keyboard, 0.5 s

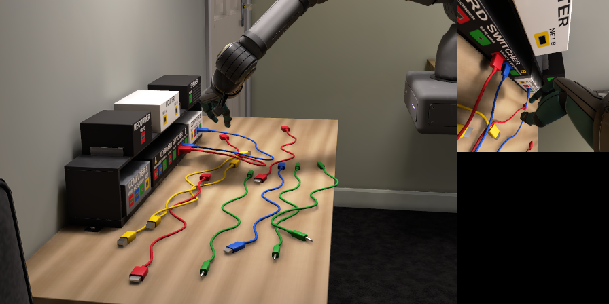R -20 318 1362, 28 84 47, -73 -14 67, 12, tips 12 22 104, 12 58 105, 5 36 62. Base. Camera 1165, 0 28 96, 100 1 0

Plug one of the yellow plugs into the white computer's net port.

> d3 f14 w5 i2 q5 l9
